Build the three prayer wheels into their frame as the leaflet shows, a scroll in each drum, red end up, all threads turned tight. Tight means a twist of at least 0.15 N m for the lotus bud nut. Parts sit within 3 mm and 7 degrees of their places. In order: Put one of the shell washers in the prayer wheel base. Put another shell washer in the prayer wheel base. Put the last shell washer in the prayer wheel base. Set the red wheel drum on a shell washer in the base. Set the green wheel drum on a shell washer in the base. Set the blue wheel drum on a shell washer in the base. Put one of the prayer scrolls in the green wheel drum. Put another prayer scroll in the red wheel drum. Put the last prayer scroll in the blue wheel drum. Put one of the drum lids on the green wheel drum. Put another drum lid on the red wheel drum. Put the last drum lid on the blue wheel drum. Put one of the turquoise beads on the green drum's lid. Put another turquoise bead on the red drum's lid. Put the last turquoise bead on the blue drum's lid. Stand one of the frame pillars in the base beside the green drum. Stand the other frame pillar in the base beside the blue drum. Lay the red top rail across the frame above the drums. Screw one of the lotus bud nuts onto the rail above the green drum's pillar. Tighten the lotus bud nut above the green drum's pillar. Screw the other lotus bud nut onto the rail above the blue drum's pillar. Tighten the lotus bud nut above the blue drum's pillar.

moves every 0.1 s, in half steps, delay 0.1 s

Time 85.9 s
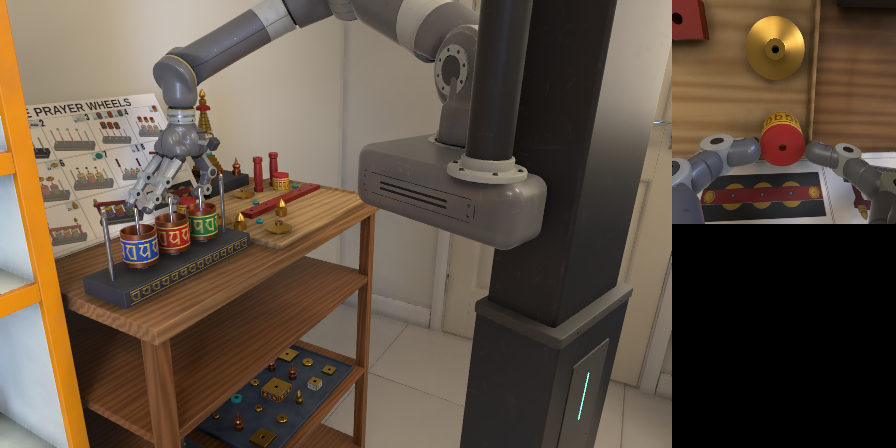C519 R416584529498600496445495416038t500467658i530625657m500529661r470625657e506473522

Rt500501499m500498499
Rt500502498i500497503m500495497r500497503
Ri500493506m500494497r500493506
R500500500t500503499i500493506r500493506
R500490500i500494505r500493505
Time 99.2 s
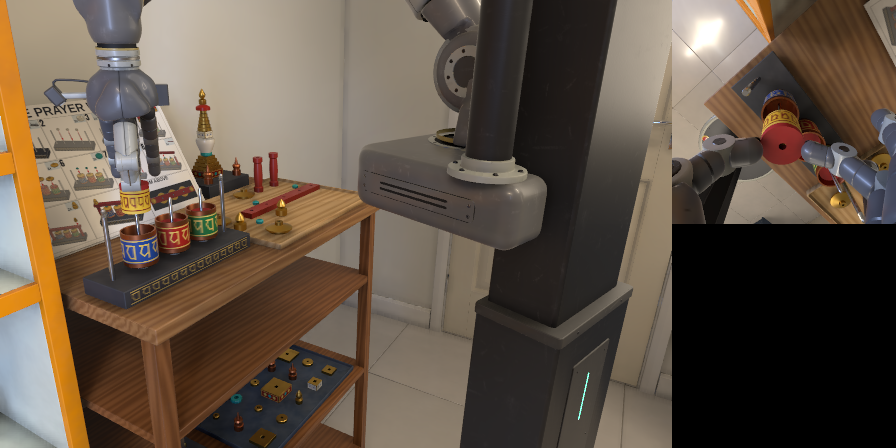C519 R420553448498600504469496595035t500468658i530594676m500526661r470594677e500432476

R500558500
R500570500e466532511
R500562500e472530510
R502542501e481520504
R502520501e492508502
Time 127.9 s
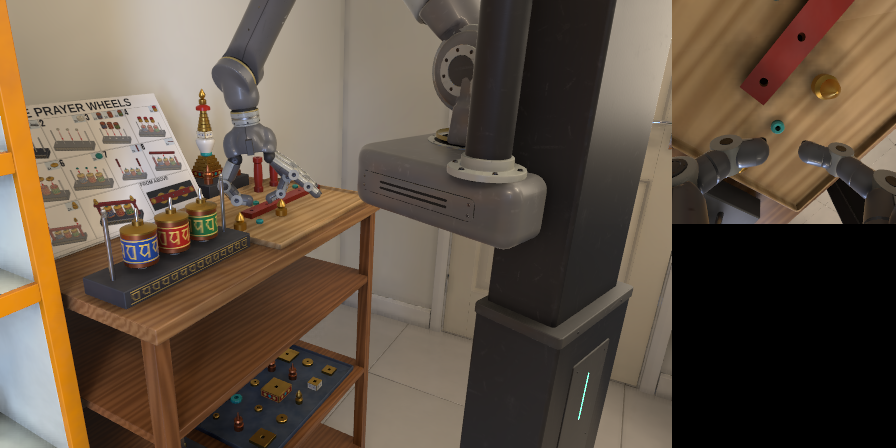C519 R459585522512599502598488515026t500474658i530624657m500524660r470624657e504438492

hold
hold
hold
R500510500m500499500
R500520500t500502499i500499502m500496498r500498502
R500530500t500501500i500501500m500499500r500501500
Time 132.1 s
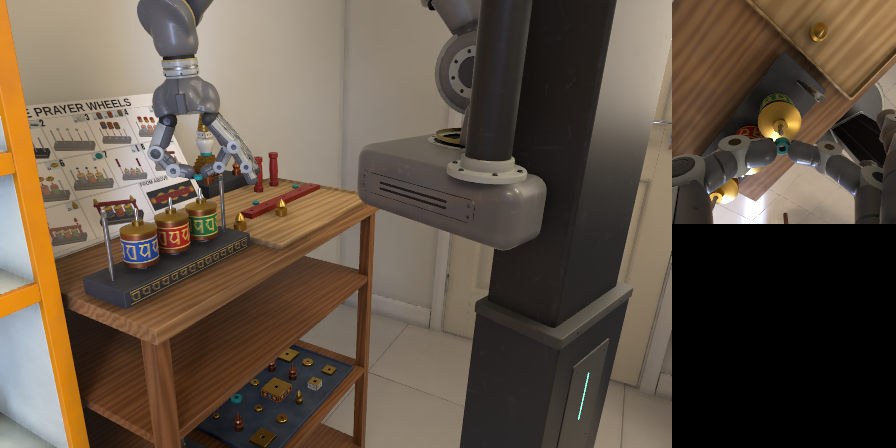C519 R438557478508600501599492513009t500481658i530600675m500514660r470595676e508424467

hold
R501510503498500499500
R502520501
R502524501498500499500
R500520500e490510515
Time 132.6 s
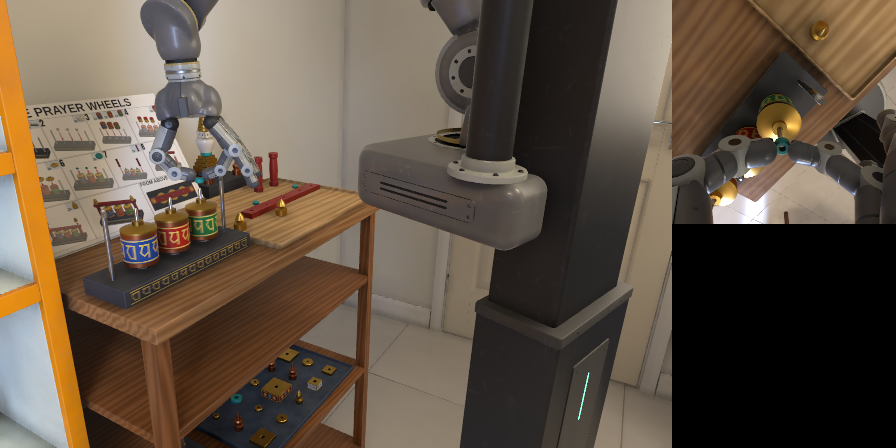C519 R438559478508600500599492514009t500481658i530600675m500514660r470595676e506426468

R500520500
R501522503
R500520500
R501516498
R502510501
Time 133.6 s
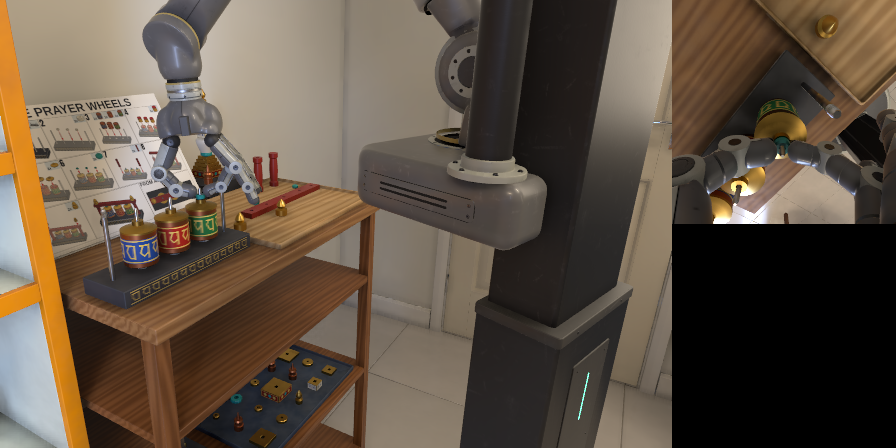C519 R438566478508600500599492514009t500481658i530600675m500514660r470595676e503428471

R500498500500496500500t500498500m500502500
R500486500t500496500m500504500
R502472501t500493500i500506497m500508500r500507497
R503452507500498500500t500496500i500514491r500517491
R503440517500496500500i500518488r500517490
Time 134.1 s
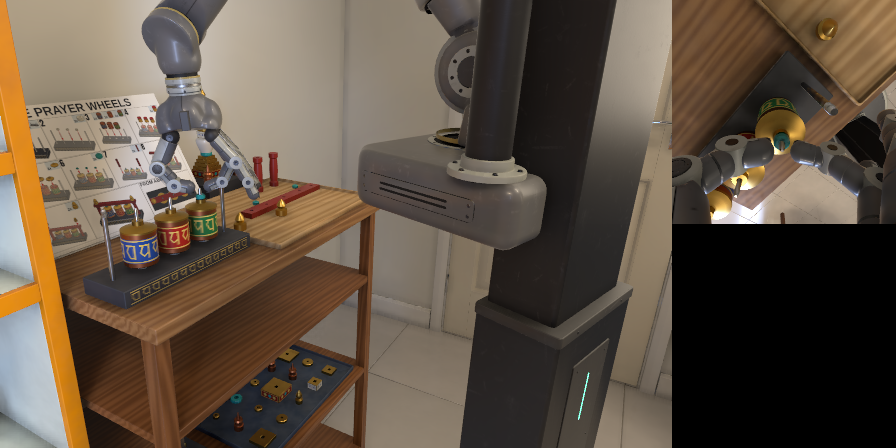C519 R439562479508600500598492516019t500477658i530603673m500519660r470599675e507425469

R508448546500492500500i500515489r500515490
R513466575499488497500i500511491r500512491
R515490601501484496500i500506495r500511491
R518510612501482496500r500508493
R521524614502480497500
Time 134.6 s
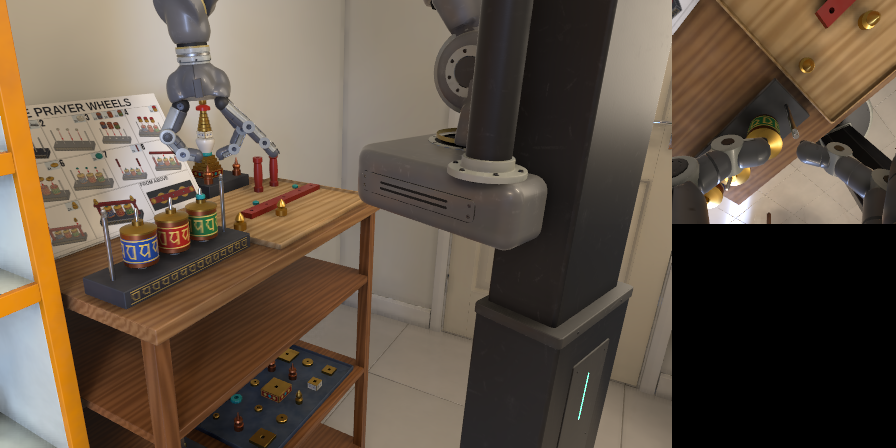C519 R441552497510600502596490527023t500475658i530620662m500522660r470621660e511425475

R520532611502480497500i500504496r500503498e493528555
R520538609502482497500
R518544607503482499500
R518548605503482499500i500504496
R519554603504484498500
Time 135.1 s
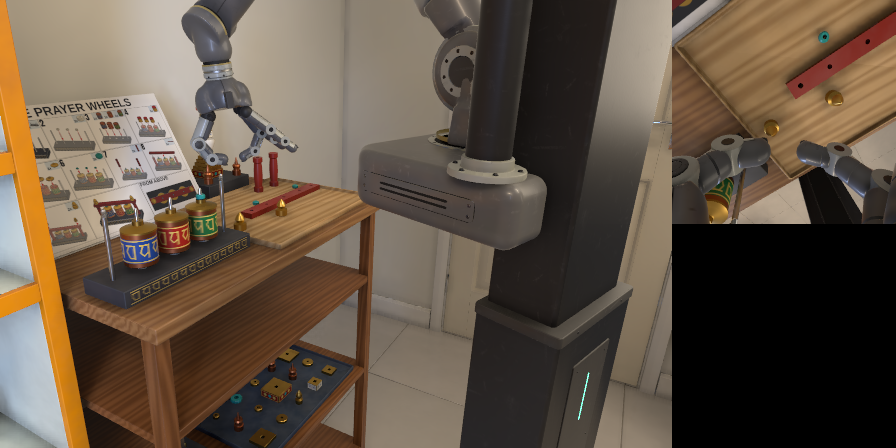C519 R447562528512599504589488544023t500475658i530621660m500522660r470625657e508435490

R518560600504484498500
R515564594503484499500
R514564578503486499500e492552552
R509560559504490501500
R506548535
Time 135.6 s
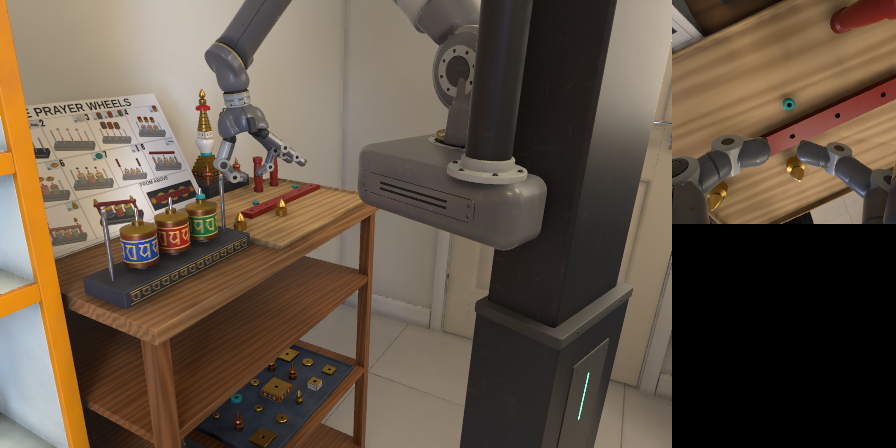C519 R451579553513599507581485557023t500475658i530621660m500522660r470625657e504449505

R502532516502498501500
R499514504
R500504500
hold
hold
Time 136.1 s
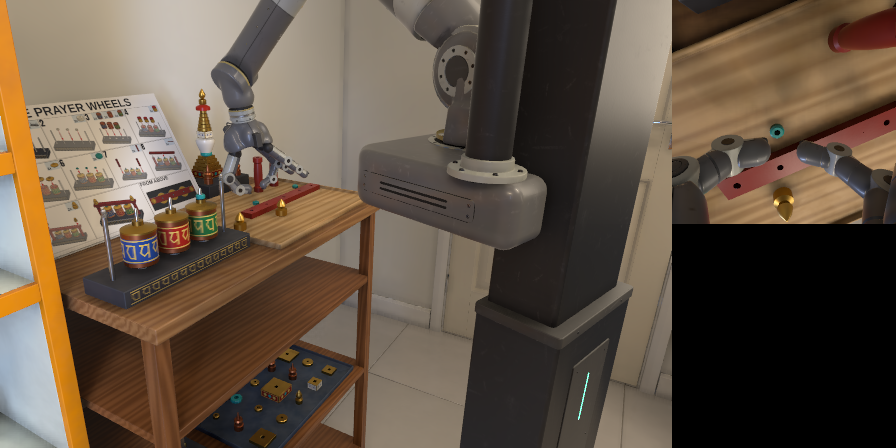C519 R452585556513599509580485558023t500475658i530621660m500522660r470625657e503452507

R500510500
R500522500
R498530499
R498532499
R501526498
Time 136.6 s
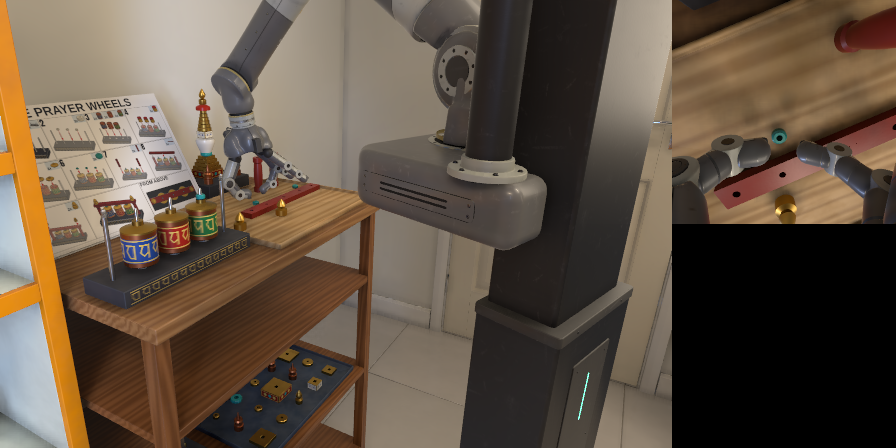C519 R452590556513599509580485558023t500475658i530621660m500522660r470625657e501455508

R500514500
R500506500
hold
hold
Rt500504500i500503497m500495500
Rt500505500
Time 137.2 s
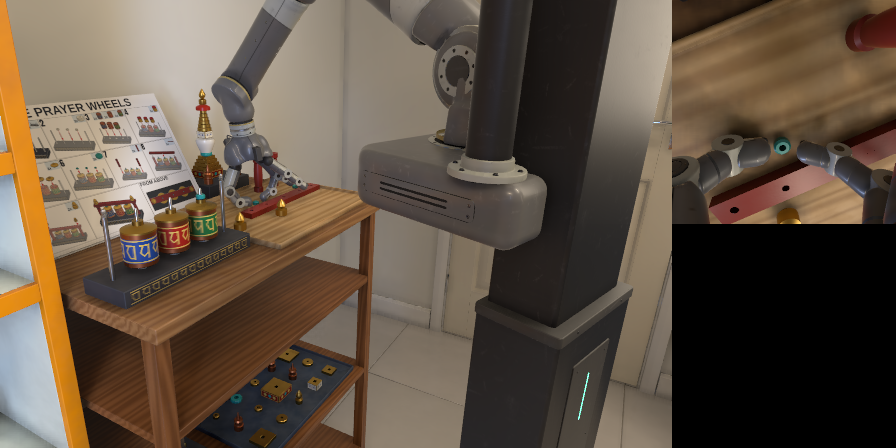C519 R452593556512599509580485558023t500476658i530621660m500522660r470625657e501457508

Rm500495500
Rt500504500m500495500
Rt500503500m500495500
Rt500503500m500495500
Rt500504500m500495500
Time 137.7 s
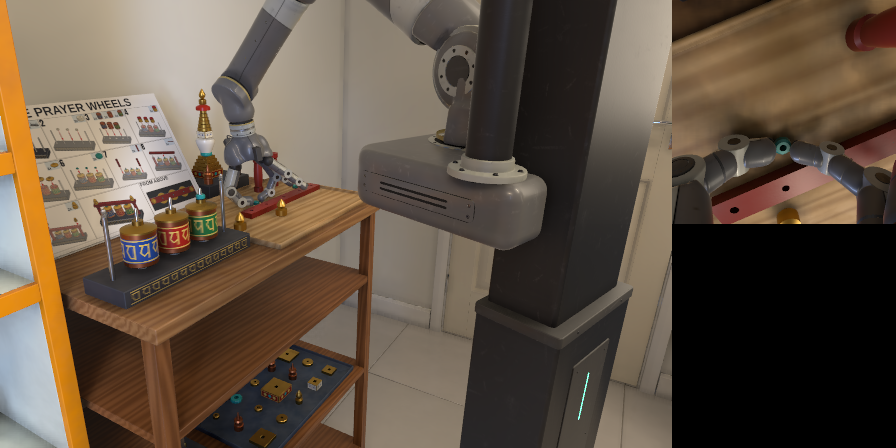C519 R452593556512599509580485558011t500481658i530620661m500515660r470625657e501457508

Rt500500499m500497498
Rt500502497i500502498m500495496r500497502
Rt500504496i500497502m500492494r500493506
R500498500i500494505r500493506
R501488498t500505498i500493505m500492496r500492506
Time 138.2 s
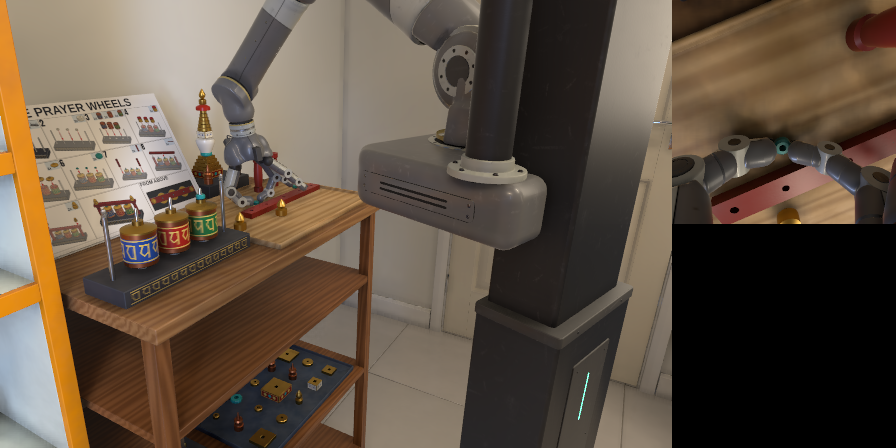C519 R452593556513599509580485558010t500481658i530616664m500514660r470620661e501456508

R501474496i500495503r500492506
R495456478500502500500i500496503r500492506
R489440455i500493504r500492505
R482432426500504500500i500493504r500492505e511444454
R476432405500508500500i500497502r500492505e511444447
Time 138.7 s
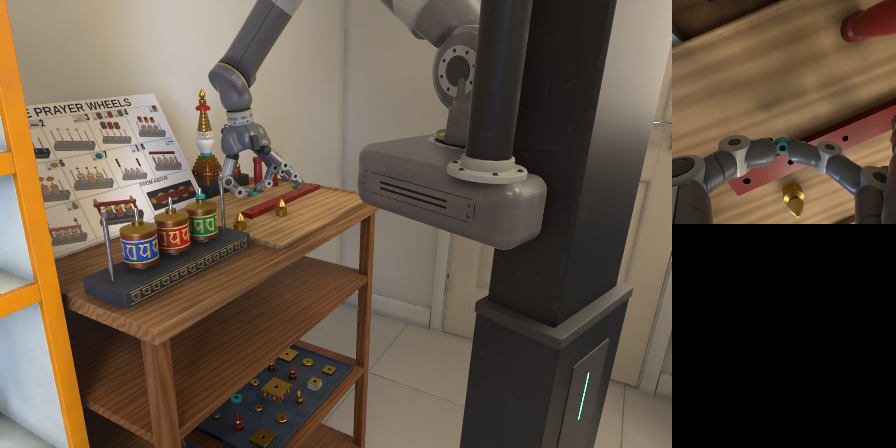C519 R450582549512599509581485557009t500481658i530607671m500514660r470608670e503446501

R475440395500508500500i500496502r500492505
R474444390497508501500
R473448387497508501500
R473452387497508501500i500497501r500499500
R472456386497508501500i500497501
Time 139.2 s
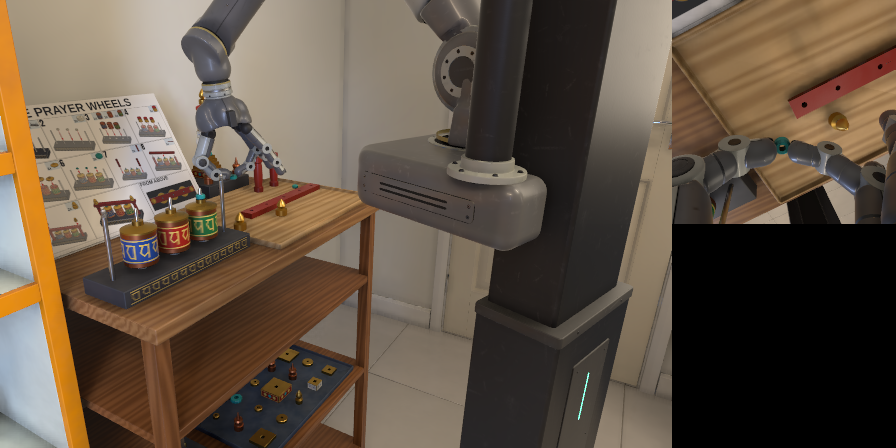C519 R444567522511599508585486551009t500481658i530601674m500514660r470600675e505435487

R470458385498508499500i500496502
R471462383498508499500i500496502r500498501
R471466383497508501500e501482458
R472470382497508501500e500486464
R473476384499508502500
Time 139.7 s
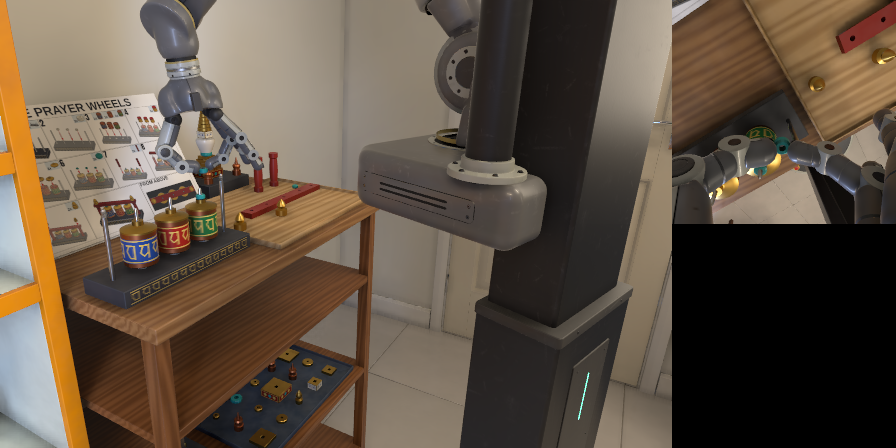C519 R435555487511599506589488543009t500481658i530596676m500514660r470597675e505427470

R475490393499506502500
R478502409497506501500
R485514442
R491520473
R498514492
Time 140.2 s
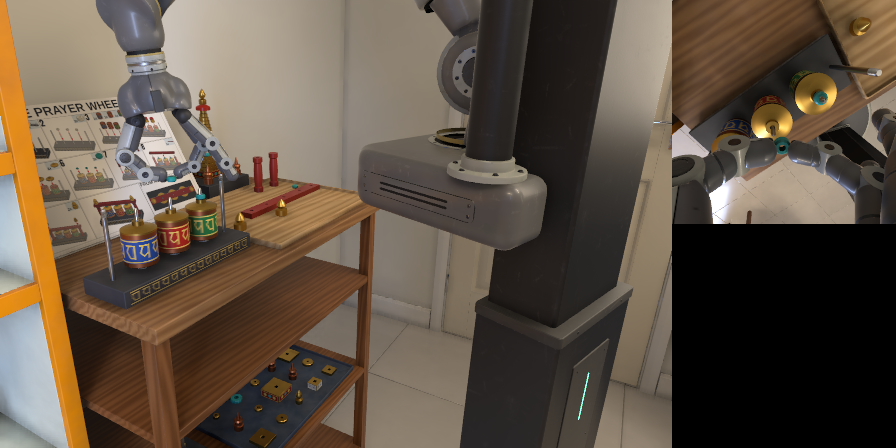C519 R429555463511599505591488539009t500481658i530595676m500514660r470597676e501427463

hold
R502500501
hold
R500502500
R499510502
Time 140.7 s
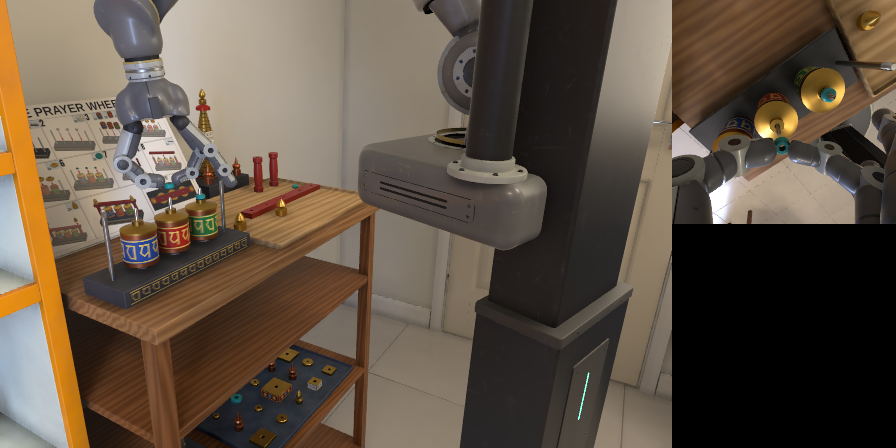C519 R429556463511599504591489539009t500481658i530595676m500514660r470597676e501428463

R501518503
R499520502
R500520500
R500522500
R500522500
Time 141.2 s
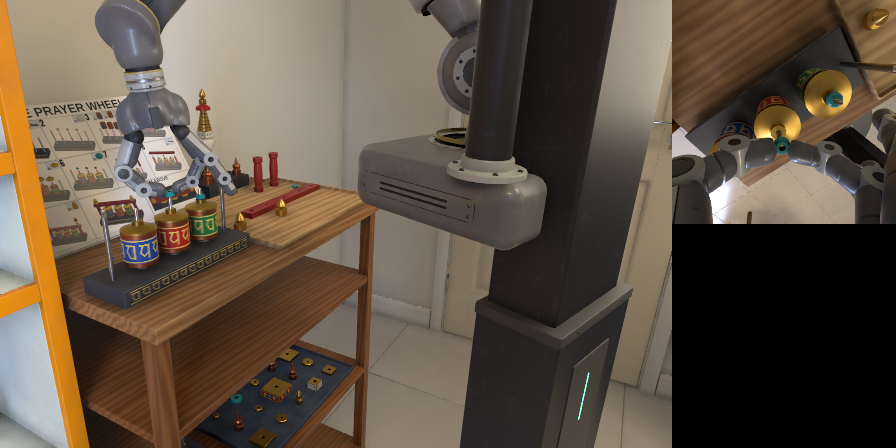C519 R429561463511599504591489539009t500481658i530595676m500514660r470597676e498429464

R502520501
R502516501
R502510501
hold
hold
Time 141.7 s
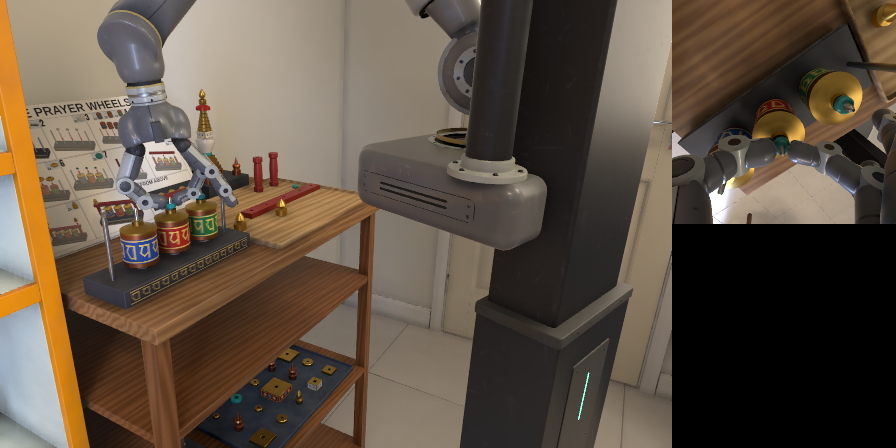C519 R429566463511599504591489539009t500481658i530595676m500513660r470597676e496431464

hold
Rt500503498m500496498
Rt500500499m500500501
R500500500500498500500t500498500m500502500
R500496500500496500500t500497500m500503500
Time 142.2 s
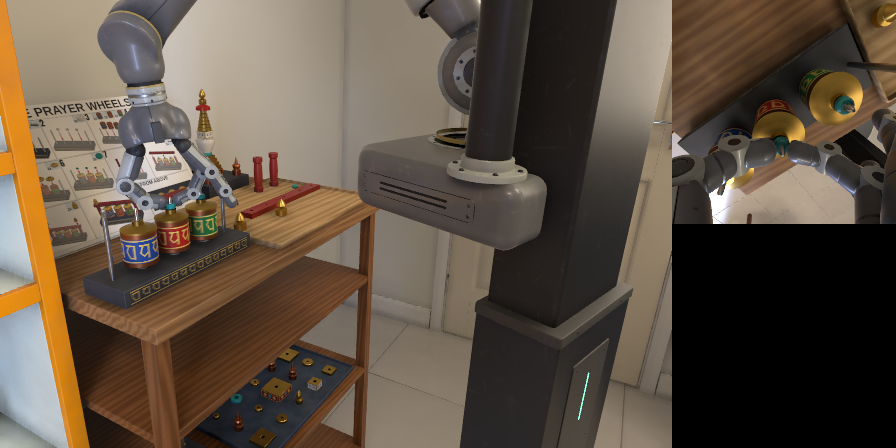C519 R429566463511599504591489539010t500480658i530595676m500513660r470597676e496431464

R500484500t500496500m500505500
R502468501t500495500i500511494m500508500r500510494
R503444502t500497500i500517491m500506500r500516490
R510424511i500519489r500516490e543470500
R529426540498498499500i500515490r500516489
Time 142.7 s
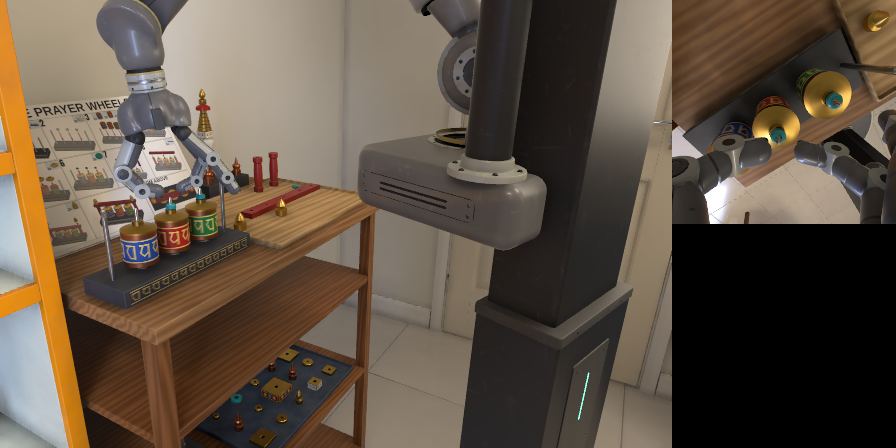C519 R430556464510599504591489541022t500476658i530608670m500521660r470608669e503426464

R550438571r500512491
R564454592500498500500i500505496r500510492
R568468604500498500500i500505496
R567480610499498497500i500505495
R563488615499496497500i500505495
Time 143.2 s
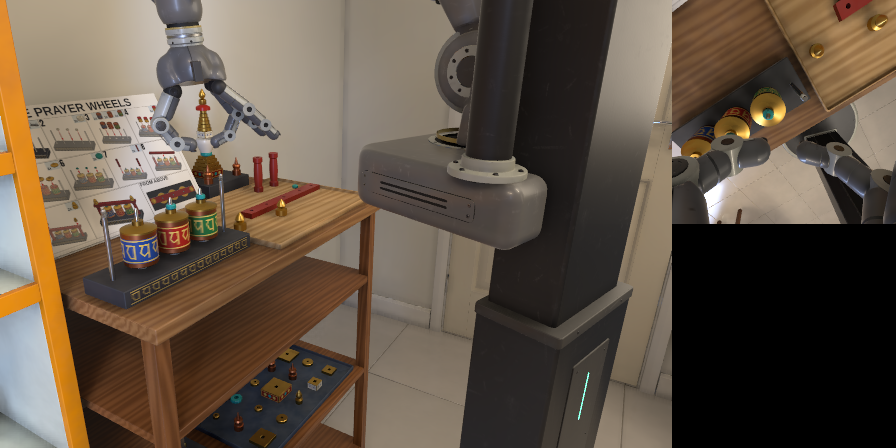C519 R445542486510599504590489543023t500475658i530620661m500522660r470623658e519418466

R559494618i500505496r500501499
R557500618501498498500
R552504622503498499500
R545508625503498499500
R540510626501498498500e502520556
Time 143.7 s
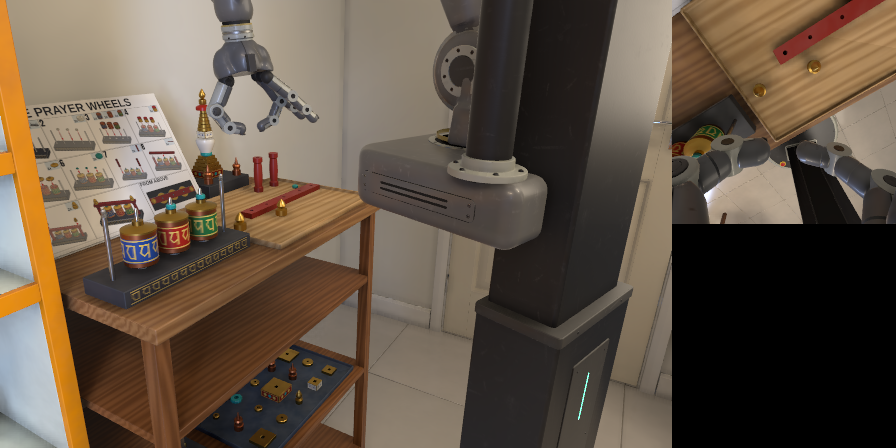C519 R459542516510599504589489545023t500475658i530624657m500522660r470624657e524418472

R535512626501498498500
R531516628
R527518627502498501500
R522522627502498501500
R520528627503498499500
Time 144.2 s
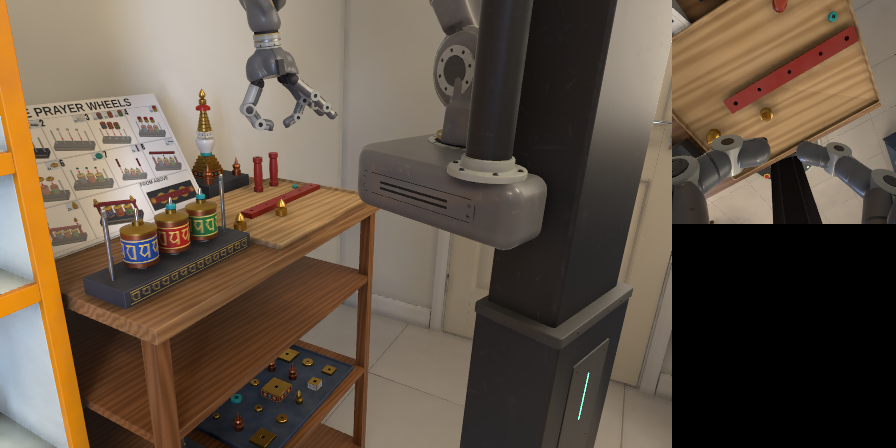C519 R469546555511599504587489547023t500475658i530625656m500522660r470624657e522429493

R515534627
R512538625502498501500
R510550616503496502500
R509562604e491580568
R503574569i500499500e493572555
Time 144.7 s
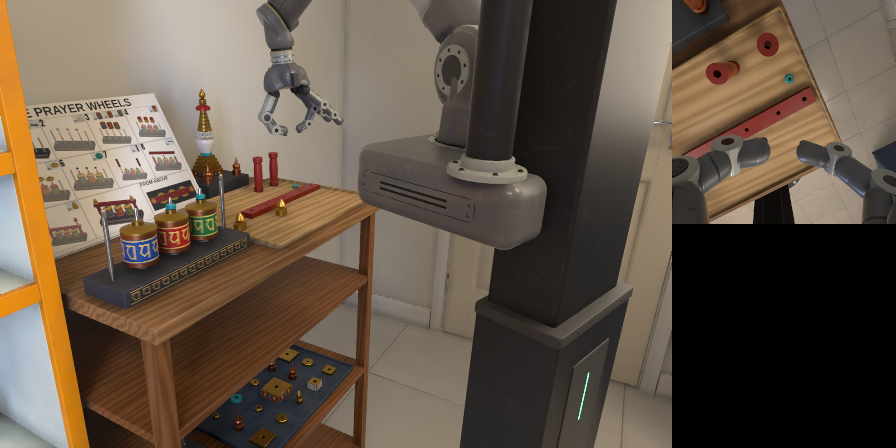C519 R473558589511599505586488549023t500475658i530625656m500522660r470625657e518450514

R500584533
R496592509
R496592499i500501500
R497574498
R497546498
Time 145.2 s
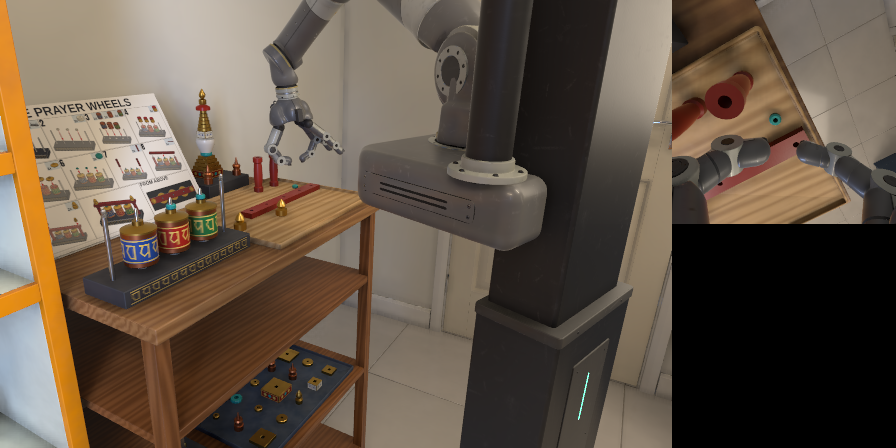C519 R474581596511599505586488549023t500475658i530626656m500522660r470625657e514464522

R497518498
hold
hold
R500510500
R500522500
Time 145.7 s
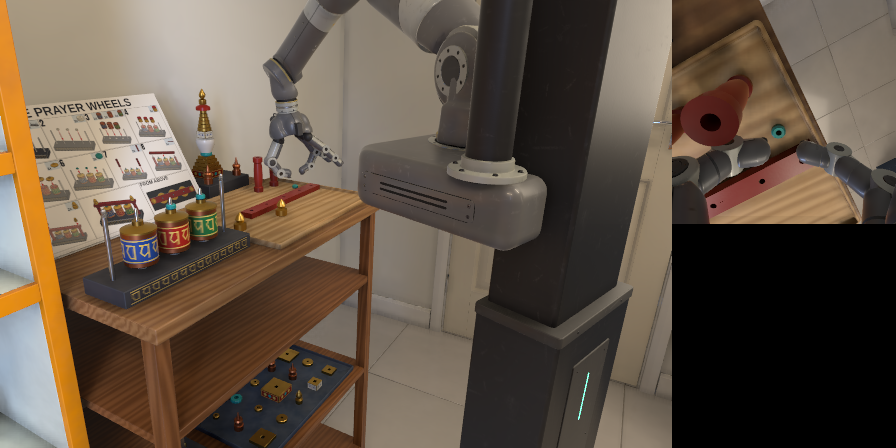C519 R473585596510599506586488549023t500475658i530625657m500522660r470625657e514465522

R498530499
R498532499
R500526500
R502516501
hold
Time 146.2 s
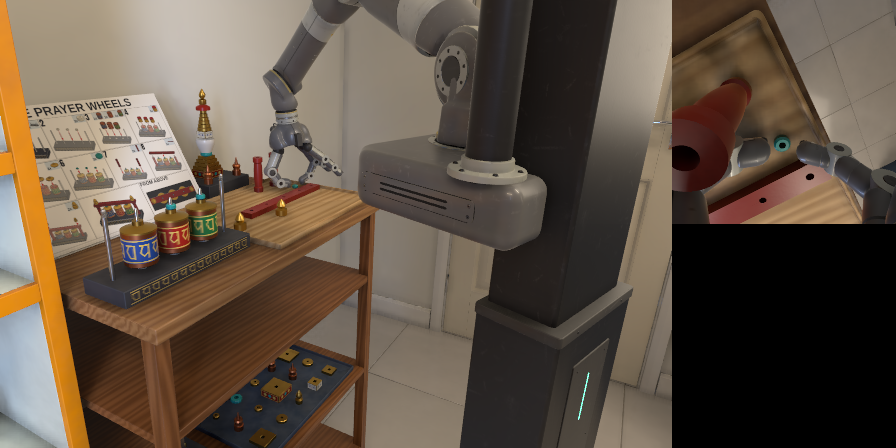C519 R473593596510599506586488549023t500475658i530625657m500522660r470625657e513469524

hold
R500500500
hold
Rt500505500m500495500
hold
Rt500505500m500495500
Rt500504500m500495500
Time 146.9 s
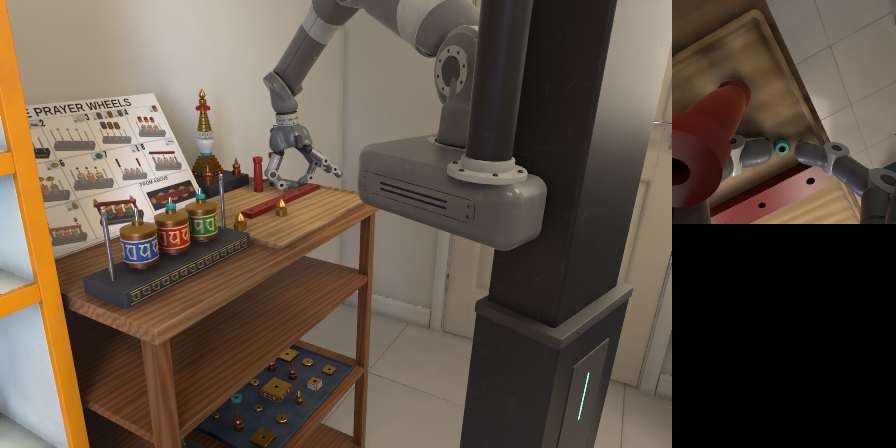C519 R473593596510599506586488549016t500479658i530625657m500518660r470625657e513469524

Rt500503500m500495500
Rt500503500m500495500
Rt500504500m500494500
Rt500501498m500497498r500499501
Rt500502497i500497502m500495496r500495504
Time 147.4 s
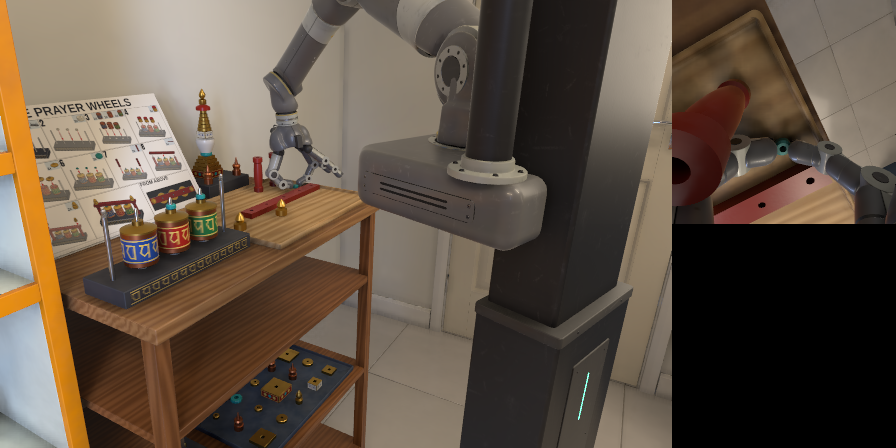C519 R473593596510599506586488549009t500482659i530625657m500514661r470625657e513469524

Ri500494505r500494505
R500498500t500505498i500493506m500493497r500492506
R500488500i500495504r500492506
R500474500t500506498i500496503m500492497r500492506
R500448500i500496503m500491495r500492505e512472493
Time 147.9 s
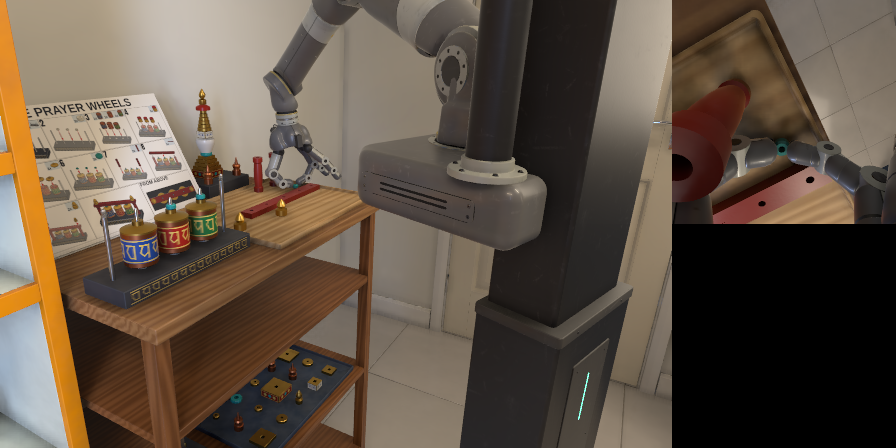C519 R473593596510599506586488549008t500482658i530615665m500513660r470616663e513469524

R499424497i500497502m500491495r500492505
R499400494i500498501r500492505
R495386485498500499500i500498501r500493504
R486388462r500493504
R477398440498502499500r500493504
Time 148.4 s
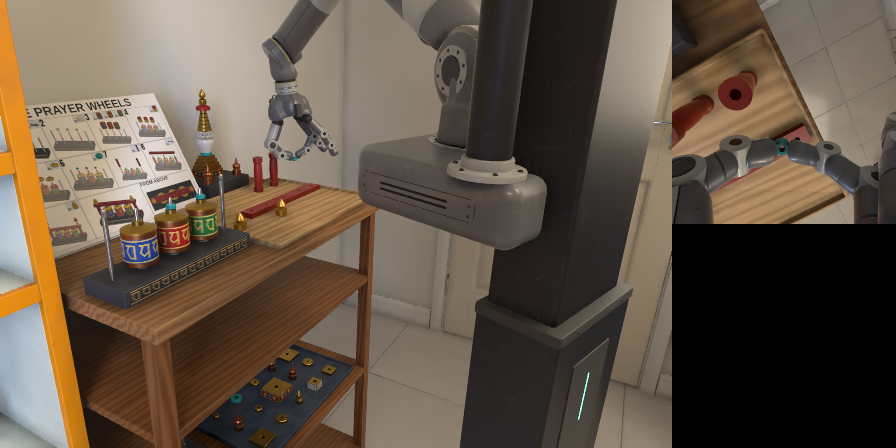C519 R472567593510599507586488549008t500482658i530605672m500513661r470604671e516452515

R470416418e508430443
R465434400497502501500i500504497r500494503
R462450394497502501500
R459462387498504499500
R457474383498504499500
